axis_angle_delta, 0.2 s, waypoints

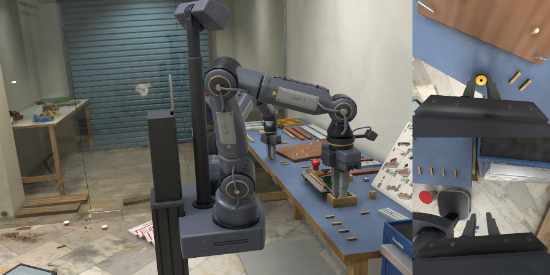R 301 -399 1089, 0 0 -100, 16 -99 0, 23. L 402 622 884, 0 0 -100, 48 -88 0, 23. Base. Camera -147 -1337 1499, 10 97 -24, 99 -12 -6

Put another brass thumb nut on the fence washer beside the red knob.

right position: 0.0 0.0 0.0
left position: 0.2 -1.5 2.5; rotation: -0.03 0.04 1.00 1.5; gripper: 0.1
base: 0.0 0.0 0.0
